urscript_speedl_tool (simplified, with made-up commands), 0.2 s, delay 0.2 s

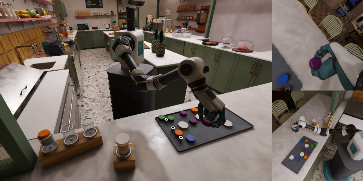R 277 372 417, 0 100 0, 66 0 -75, 35, tips 15 20 124, 24 70 125, 6 70 125, -10 43 56, -22 42 51. Base. Camera 580, -1 48 88, 100 2 0

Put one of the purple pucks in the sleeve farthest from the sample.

speedl(in_tool([-0.002, -0.001, -0.001, 0.00, 0.00, 0.00]), a=5)
rq_move(202)
set_thumb([0.000, 0.000, 0.000])
set_index([0.000, 0.000, 0.000])
set_middle([0.000, 0.000, 0.000])
set_ring([0.000, 0.000, 0.000])
set_little([0.000, 0.000, 0.000])
set_base([0.000, 0.000, -0.43])
